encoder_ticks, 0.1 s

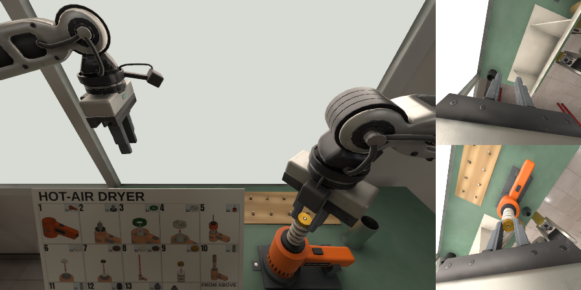R joints 100 41 -93 127 -82 88 126, 328 -119 1055, 0 0 -100, -66 -75 0, 23. L joints 108 59 -91 110 -76 101 -24, 400 260 1131, 0 0 -100, -97 -24 0, 28. Torso joints 475. Base. Head 9 37. Camera 125 14 1362, 79 13 -61, 16 -99 0
3184,2520,990,3489,1115,3053,3486,23,3280,2724,1014,3297,1182,3195,1772,28,475,0,0,2048,2154,2472

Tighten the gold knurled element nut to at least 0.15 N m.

3184,2520,987,3490,1114,3050,3561,16,3280,2724,1014,3297,1182,3195,1772,28,475,0,0,2048,2154,2472
